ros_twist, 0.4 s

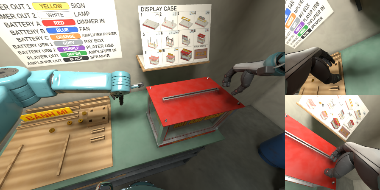R 439 -361 371, 0 0 -100, 100 0 0, 36, tips 15 21 124, 21 72 125, 4 72 126. L 493 131 239, 4 2 -100, -78 -62 -5, 42, tips 15 -19 124, 21 -75 125, 4 -75 125. Base. Head 0 45. Camera 120 0 644, 71 0 -70, 0 -100 0

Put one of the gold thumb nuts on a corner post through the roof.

right_twist: {linear: {x: 0.000, y: 0.000, z: 0.000}, angular: {x: 0.00, y: 0.00, z: 0.00}}
right_gripper: {position: 0.036}
right_thumb: {thumb_x: 0.000, thumb_y: 0.000, thumb_z: 0.000}
right_index: {index_x: 0.000, index_y: 0.000, index_z: 0.000}
right_middle: {middle_x: 0.000, middle_y: 0.000, middle_z: 0.000}
left_twist: {linear: {x: -0.016, y: 0.220, z: -0.107}, angular: {x: -0.04, y: -0.03, z: 0.43}}
left_gripper: {position: 0.042}
left_thumb: {thumb_x: 0.000, thumb_y: 0.000, thumb_z: 0.000}
left_index: {index_x: 0.000, index_y: 0.000, index_z: 0.000}
left_middle: {middle_x: 0.000, middle_y: 0.000, middle_z: 0.000}
cmd_vel: {linear: {x: 0.000, y: 0.000}, angular: {z: 0.000}}
head: {pan: 0.00, tilt: 0.00}
